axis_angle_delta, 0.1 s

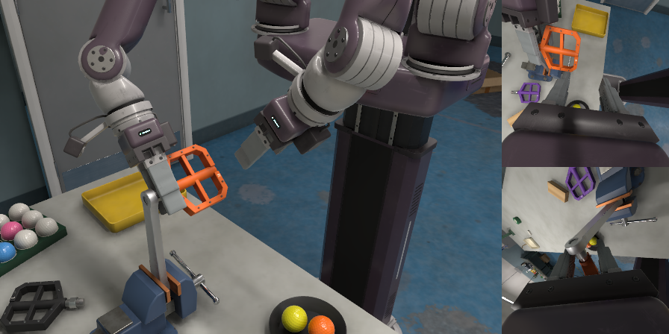R 529 32 236, -3 57 -82, -25 -80 -55, 42. L 412 105 314, 0 -64 -77, -100 0 0, 55. Base. Camera 816 496 614, -60 -62 -51, -72 69 1

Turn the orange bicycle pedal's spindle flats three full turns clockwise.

right position: 0.1 -0.4 -0.1; rotation: -1.00 -0.02 0.01 17.0
left position: 0.0 0.0 0.0; rotation: -0.29 -0.65 0.70 0.1
base: 0.0 0.0 0.0
